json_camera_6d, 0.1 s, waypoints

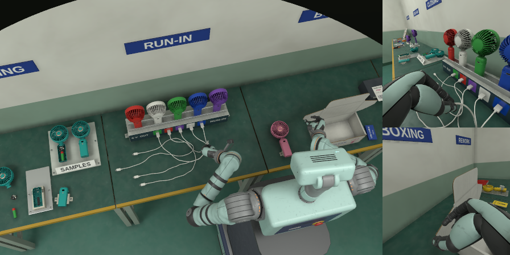R 569 -39 1825, -42 -37 83, 85 -46 23, 14, tips 13 21 105, 13 58 105, 6 37 62. L 76 89 1832, -3 -28 96, 100 -1 3, 0, tips 12 -33 105, 14 -43 106, 5 -38 54. Base. Camera 1894, 2 -41 -91
{"right": {"position": [0.569, -0.039, 1.825], "rotation": [-0.299, -0.807, -0.509, 0.855, -0.464, 0.233], "gripper": 0.014, "thumb": [0.013, 0.021, 0.105], "index": [0.013, 0.058, 0.105], "middle": [0.006, 0.037, 0.062]}, "left": {"position": [0.076, 0.089, 1.832], "rotation": [-0.005, -0.961, -0.276, 0.999, -0.014, 0.029], "gripper": 0.000, "thumb": [0.012, -0.033, 0.105], "index": [0.014, -0.043, 0.106], "middle": [0.005, -0.038, 0.054]}, "base": [0.000, 0.000, 0.000]}

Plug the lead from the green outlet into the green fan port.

{"right": {"position": [0.569, -0.039, 1.825], "rotation": [-0.301, -0.806, -0.509, 0.855, -0.465, 0.231], "gripper": 0.015, "thumb": [0.013, 0.021, 0.105], "index": [0.013, 0.058, 0.105], "middle": [0.006, 0.037, 0.061]}, "left": {"position": [0.076, 0.089, 1.832], "rotation": [-0.008, -0.963, -0.268, 0.999, -0.017, 0.031], "gripper": 0.000, "thumb": [0.013, -0.043, 0.102], "index": [0.015, -0.035, 0.102], "middle": [0.005, -0.038, 0.054]}, "base": [0.000, -0.001, 0.000]}
